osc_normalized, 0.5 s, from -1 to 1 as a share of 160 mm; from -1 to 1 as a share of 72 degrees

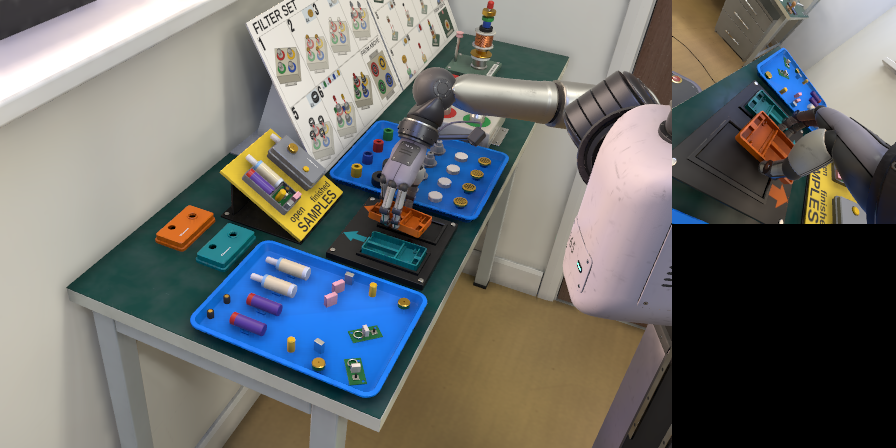R 310 -277 49, 2 2 -100, 45 89 2, 46, tips 13 9 105, 20 68 105, 5 68 105, -8 36 46. Base. Camera 378 635 697, 3 -80 -60, -100 -8 6

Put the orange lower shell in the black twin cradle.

[-0.068, -0.050, -0.028, 0.002, -0.002, 0.038, 0.23, 0.000, 0.000, 0.000, 0.000, 0.000, 0.000, 0.000, 0.000, 0.000, 0.000, 0.000, 0.000, 0.000, 0.000, 0.000]
